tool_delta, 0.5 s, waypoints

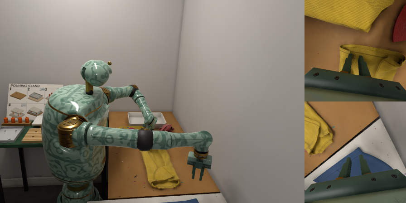R 271 736 989, 0 100 0, 96 0 -26, 25. L 22 861 1435, -6 100 -2, 99 6 14, 19. Base. Camera 878, 2 34 94, 100 -7 0

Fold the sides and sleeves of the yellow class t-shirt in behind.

R500500500 L500495502505500500489 B500500500
